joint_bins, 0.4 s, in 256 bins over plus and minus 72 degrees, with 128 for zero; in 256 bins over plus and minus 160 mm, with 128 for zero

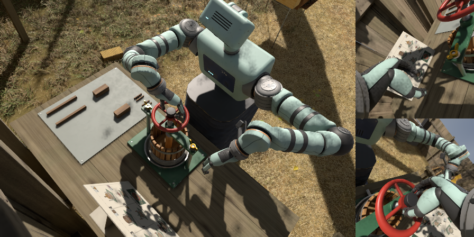R joints 105 27 -35 78 147 -121 7, 487 54 301, 0 0 -100, -40 92 0, 46, tips 13 10 104, 17 69 105, 3 68 105. L joints 98 103 -59 119 122 -77 44, 507 296 259, -1 0 -100, -93 37 1, 43, tips 13 -12 105, 17 -67 105, 4 -67 105. Torso joints 123. Base. Camera 871 415 1042, -43 -36 -83, -73 68 8

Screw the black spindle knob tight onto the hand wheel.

128 128 128 128 128 128 128 118 128 134 128 128 122 128 128 123 128 128 128 128 128 128 128 128 138 128 128 128 128 128 128 128 128 128 128 128 128 128
